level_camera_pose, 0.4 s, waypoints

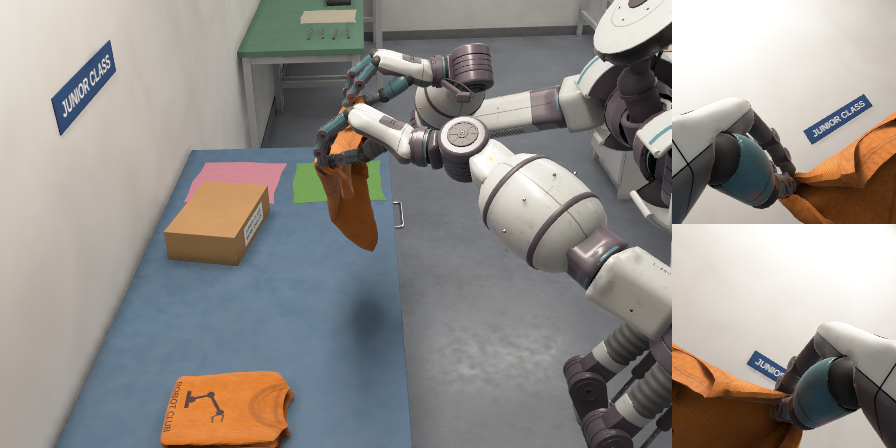R 14 558 1442, -76 64 1, -64 -76 1, 0, tips 23 50 154, 31 67 156, 6 62 155. L -33 562 1188, -71 64 27, 60 76 -23, 0, tips 23 -52 153, 31 -70 154, 6 -61 154. Base. Camera 1892, -2 51 86, 100 4 0
R504640610424564501436424501000t500500500i500500500m500500500 L492640547429564527560576477000t500500500i500500500m500500500 B500500500

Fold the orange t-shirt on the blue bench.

R504640611t502531488i498481492m501490495 L492641548429564527560576477000t502475489i499515494m501508496
